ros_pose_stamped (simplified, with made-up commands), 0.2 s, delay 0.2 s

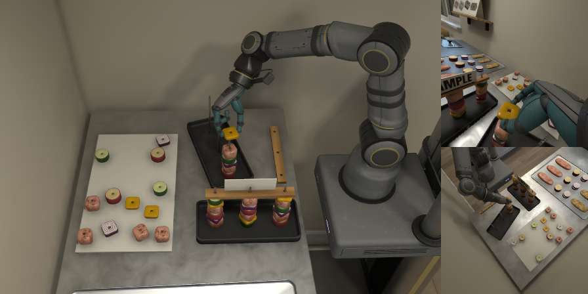R 426 -59 176, -14 48 -87, 96 29 0, 20, tips 12 16 104, 13 60 105, 5 38 54. Base. Camera 486 774 1055, -3 -66 -75, -100 3 1
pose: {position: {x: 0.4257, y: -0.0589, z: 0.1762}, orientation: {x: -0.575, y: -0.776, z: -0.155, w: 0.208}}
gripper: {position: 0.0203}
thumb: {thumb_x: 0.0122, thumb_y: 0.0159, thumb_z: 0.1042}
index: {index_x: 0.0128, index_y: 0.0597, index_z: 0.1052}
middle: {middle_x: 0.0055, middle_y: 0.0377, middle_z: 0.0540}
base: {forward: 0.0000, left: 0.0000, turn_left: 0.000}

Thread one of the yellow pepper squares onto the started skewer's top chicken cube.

pose: {position: {x: 0.4271, y: -0.0583, z: 0.1661}, orientation: {x: -0.575, y: -0.776, z: -0.155, w: 0.208}}
gripper: {position: 0.0048}
thumb: {thumb_x: 0.0122, thumb_y: 0.0220, thumb_z: 0.1035}
index: {index_x: 0.0134, index_y: 0.0541, index_z: 0.1042}
middle: {middle_x: 0.0055, middle_y: 0.0372, middle_z: 0.0532}
base: {forward: 0.0001, left: -0.0001, turn_left: 0.000}
